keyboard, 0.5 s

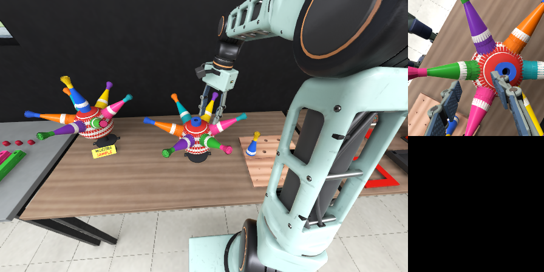R 21 362 473, -20 98 -8, -75 -10 66, 58. Base. Camera 661, 0 71 70, 100 0 0

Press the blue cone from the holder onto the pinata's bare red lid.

> d102 r20 w49 k5 e10 j7
